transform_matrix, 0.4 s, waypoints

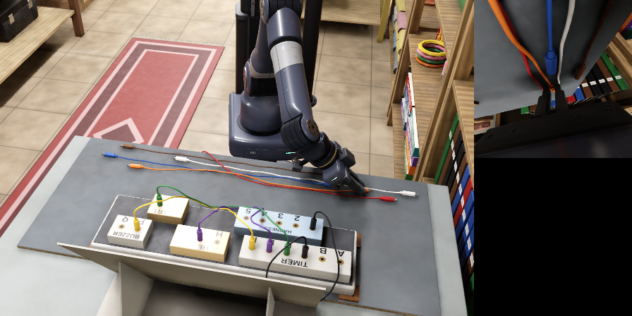R 537 209 152, 4 71 -71, -100 6 1, 11. Base. Camera 1468 -109 1022, -77 2 -64, 2 100 1
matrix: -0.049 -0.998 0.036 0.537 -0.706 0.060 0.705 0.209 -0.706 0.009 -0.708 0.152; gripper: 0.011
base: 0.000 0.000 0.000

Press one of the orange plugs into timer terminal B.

matrix: -0.048 -0.998 0.037 0.538 -0.706 0.060 0.705 0.208 -0.706 0.007 -0.708 0.152; gripper: 0.000
